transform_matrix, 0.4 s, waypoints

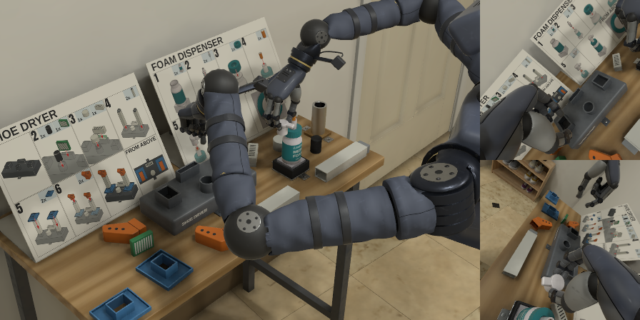R 547 -97 181, 0 0 -100, 36 93 0, 21, tips 15 29 124, 23 65 125, 6 65 125, -11 43 56, -22 42 51. L 608 145 234, 0 0 -100, -85 52 0, 13, tips 15 -27 124, 15 -66 126, 7 -43 74, -10 -40 66, -22 -39 60. Camera -151 1249 1128, 43 -70 -57, -85 -52 0
right matrix: -0.935 0.356 0.003 0.547 0.356 0.934 0.003 -0.097 -0.002 0.004 -1.000 0.181; gripper: 0.021; thumb: 0.015 0.029 0.124; index: 0.023 0.065 0.125; middle: 0.006 0.065 0.125; ring: -0.011 0.043 0.056; little: -0.022 0.042 0.051
left matrix: -0.521 -0.853 -0.003 0.608 -0.853 0.521 0.002 0.145 0.000 0.004 -1.000 0.234; gripper: 0.013; thumb: 0.015 -0.027 0.124; index: 0.015 -0.066 0.126; middle: 0.007 -0.043 0.074; ring: -0.010 -0.040 0.066; little: -0.022 -0.039 0.060

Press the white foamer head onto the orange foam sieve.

right matrix: -0.998 0.064 0.002 0.547 0.064 0.998 0.005 -0.110 -0.002 0.005 -1.000 0.190; gripper: 0.006; thumb: 0.016 0.046 0.119; index: 0.022 0.056 0.122; middle: 0.006 0.056 0.122; ring: -0.011 0.044 0.055; little: -0.021 0.041 0.051
left gripper: 0.012; index: 0.015 -0.066 0.125; little: -0.021 -0.039 0.060
